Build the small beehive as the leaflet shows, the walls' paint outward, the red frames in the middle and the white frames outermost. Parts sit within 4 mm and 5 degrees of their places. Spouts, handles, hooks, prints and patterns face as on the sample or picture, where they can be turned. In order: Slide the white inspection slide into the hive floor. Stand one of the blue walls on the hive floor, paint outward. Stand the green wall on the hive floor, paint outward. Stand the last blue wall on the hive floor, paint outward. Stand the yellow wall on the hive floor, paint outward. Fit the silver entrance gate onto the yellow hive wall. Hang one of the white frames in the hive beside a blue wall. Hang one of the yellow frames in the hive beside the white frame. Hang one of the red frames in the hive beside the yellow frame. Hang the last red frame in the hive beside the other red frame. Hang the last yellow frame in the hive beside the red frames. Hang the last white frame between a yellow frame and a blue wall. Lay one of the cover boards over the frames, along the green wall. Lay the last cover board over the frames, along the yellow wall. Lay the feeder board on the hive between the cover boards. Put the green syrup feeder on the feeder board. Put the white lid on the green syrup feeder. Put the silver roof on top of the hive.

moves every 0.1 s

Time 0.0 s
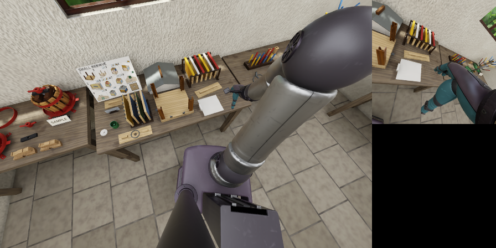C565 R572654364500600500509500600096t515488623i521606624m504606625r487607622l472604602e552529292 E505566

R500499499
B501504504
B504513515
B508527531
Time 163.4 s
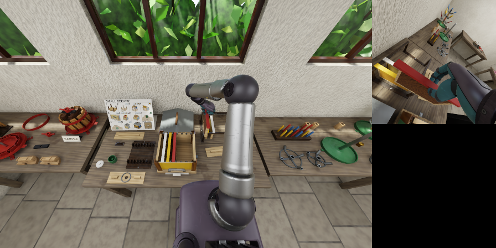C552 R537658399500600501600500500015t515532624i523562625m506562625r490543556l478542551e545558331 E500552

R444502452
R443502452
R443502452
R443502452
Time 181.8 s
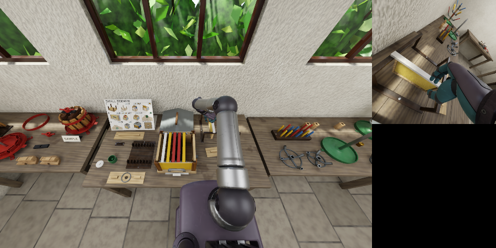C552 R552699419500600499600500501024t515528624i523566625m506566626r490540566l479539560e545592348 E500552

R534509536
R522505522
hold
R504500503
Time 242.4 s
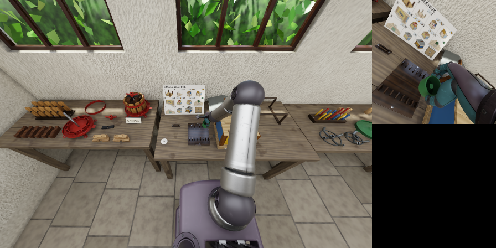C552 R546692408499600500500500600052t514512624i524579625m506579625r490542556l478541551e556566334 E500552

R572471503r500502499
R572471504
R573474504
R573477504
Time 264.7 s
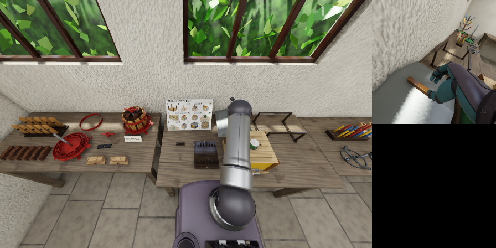C552 R615701435501592539599493514026t515526625i524567625m506567625r490540566l479539559e561598347 E500552

R506525519512516507500
R505520515510513506500
R503512509
hold
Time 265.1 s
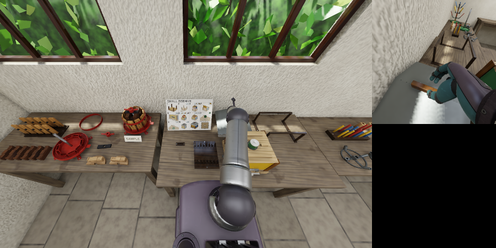C552 R617708441502587549600499498026t515526625i524567625m506567625r490540566l479539559e563611348 E500552

hold
hold
hold
R500506499
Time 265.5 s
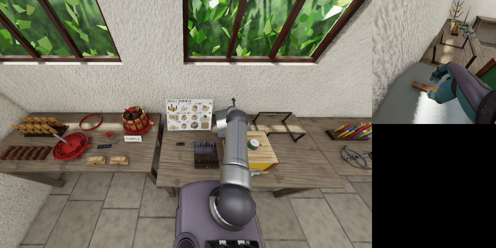C552 R617708442502587550600500497026t515526625i524567625m506567625r490540566l479539559e563612348 E500552

R500513500
R500520499
R500522499
R500521499
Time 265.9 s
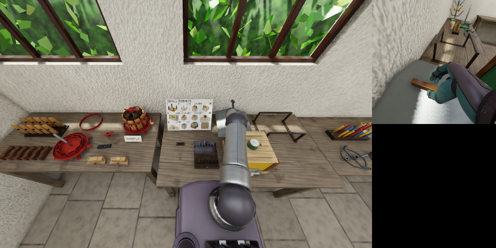C552 R617714442502587550600500497026t515526625i524567625m506567625r490540566l479539559e564617348 E500552

R500519499
R500514498
hold
hold
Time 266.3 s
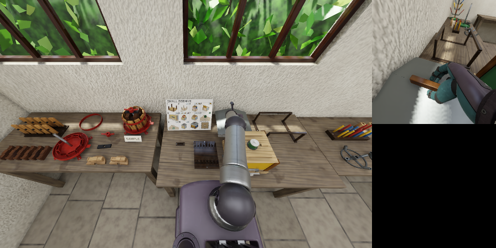C552 R617719442502587550600500497026t515526625i524567625m506567625r490540566l479539559e564623347 E500552

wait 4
R500499498
hold
hold
hold
Rt500506500i500496500m500495500
R500499499500501501500
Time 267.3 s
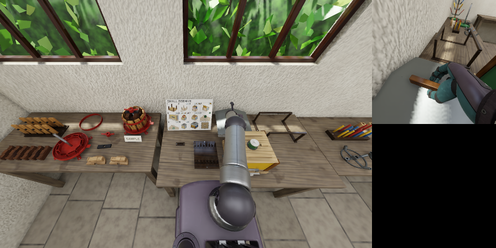C552 R617719442502587550600500497021t515529625i524565625m506565625r490540566l479539559e564623347 E500552

Rt500506500i500495500m500495500
Rt500505500i500495500m500495500
Rt500501500i500495500m500499500
Rt500503499i500499500m500499499
Rt501516495i499495498m500493497r500500499l500501499
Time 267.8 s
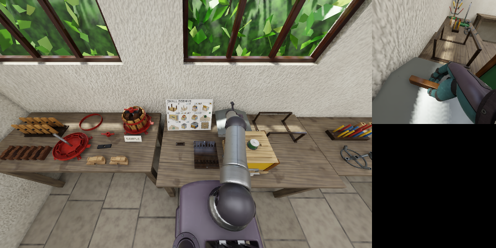C552 R617719442502587550600501496016t515531625i524562626m506562625r490540566l479539559e565623347 E500552

Rt503528488i498489495m499487494r500500497l500500498
Rt504535483i497483493m499483492l501500497
Rr500500497l501501497
Rm499483492r500500497l501501497
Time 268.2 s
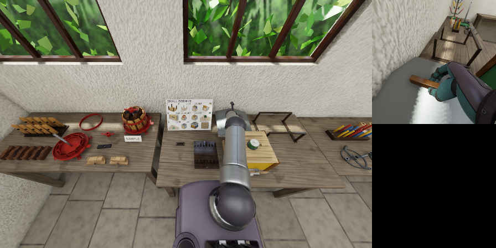C552 R617719442502587550600500496012t515534624i524561625m507561625r490540562l479540556e565624347 E500552

R500498498r500500497
R500495498r500500497l500500498
R500491497501499500500
R500481497r500501497l500500498
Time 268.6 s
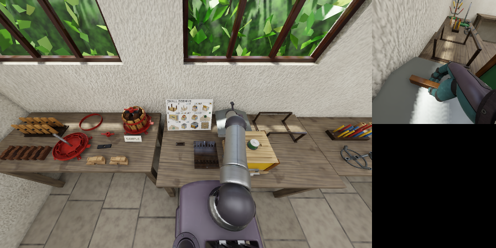C552 R617719441501587550600501496012t515534624i524561625m507561625r490540559l479540554e565623347 E500552

R500467496
R501448496e492449502
R500432493r499501498l500501499e493435499
R500423492e494430495
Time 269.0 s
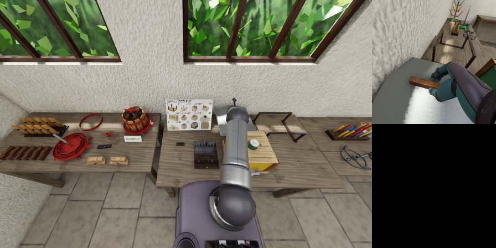C552 R617705440501586550600500497012t513535624i524561625m507562626r490541557l479540552e563610347 E500552

R500419491t507532485m498481491l500501499e498431491
R500420489
R500421487r500502499l500501499
R501423479
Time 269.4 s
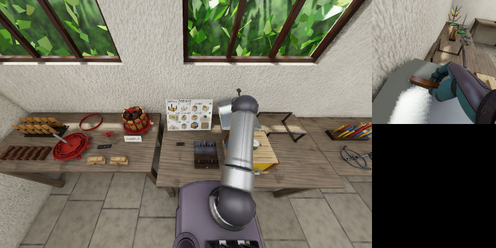C552 R618681437501586550600500497012t514534624i523561625m503561626r490543556l478542551e562588344 E500552

R501426471
R502433459
R502440449i498482493m502484491e490438465
R503451439500499500500
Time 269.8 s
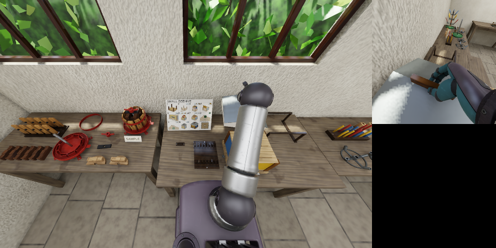C552 R618661425501586550600500497012t516534624i524561625m505560625r490543556l478542551e561567334 E500552

R503459433
R504467428t503534484i496483493
R504471426500499500500
R503476424e478463464
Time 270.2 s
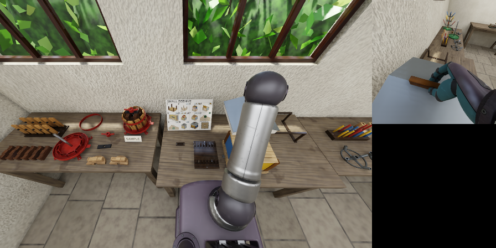C552 R620651404501586551600500498012t513534624i523561625m507562626r490543556l478542551e555551322 E500552

R503481425
R503487432
R503492441500499500500t507533485m498482491
R502497447499499501500
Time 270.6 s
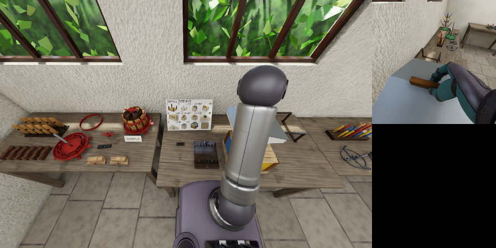C552 R621648384500586551600500499012t513534624i523561625m506561625r490543556l478542551e546543314 E500552

R502501445
R502504438
R503504438501500499500
R504501445
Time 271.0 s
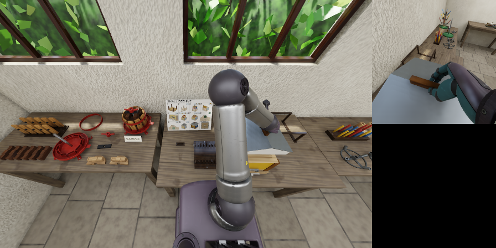C552 R621650366499587550600502500012t514534624i523561625m506561625r490543556l478542551e530549321 E500552

R504499460
hold
R502498490
hold
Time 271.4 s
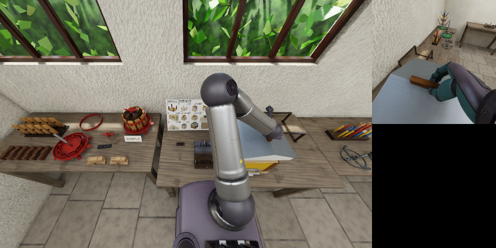C552 R622650359500586551600500500012t514534624i523561625m506561625r490543556l478542551e525553324 E500552

hold
hold
hold
Rt507533484l501499502
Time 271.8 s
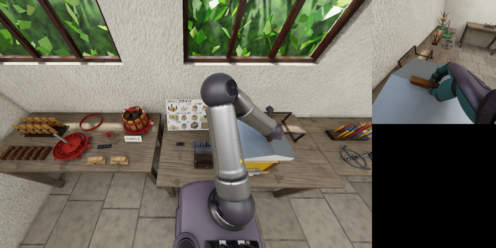C552 R622650359500586550600500500012t514534624i523561625m506561625r490543556l478542551e525553324 E500552

Rl501498503
hold
Rl502498502
Rl502498502
